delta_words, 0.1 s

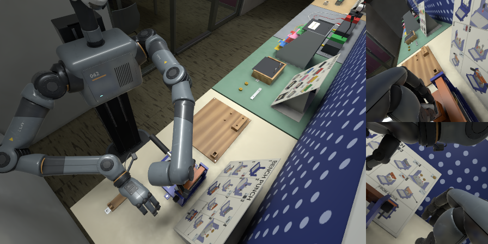R -90 742 154, 38 87 -33, 65 -50 -57, 34, tips 17 21 124, 26 72 125, 6 72 124, -13 40 67. L 42 736 284, 5 100 2, -60 5 -80, 9, tips 15 -35 123, 25 -61 125, 6 -61 123, -14 -43 56. Base. Camera 874, 3 80 59, 100 -4 0

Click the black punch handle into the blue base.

R right 0 close 1t500501500i500500500m500500500r500500500 L right 1 up 4 tipaway 0 close 9t505472487i498519492m500512494r500500500
